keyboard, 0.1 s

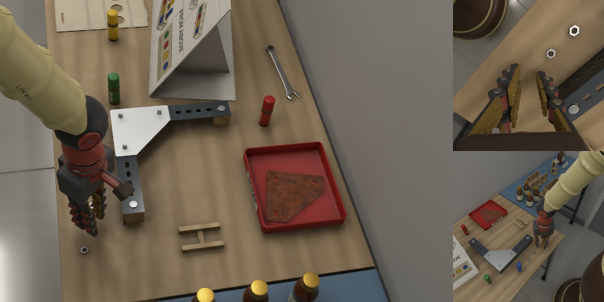R -135 1037 606, 0 100 0, 53 0 85, 23. Camera 1079, 9 80 60, 99 -11 0

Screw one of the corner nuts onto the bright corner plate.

> a9 s10 q2
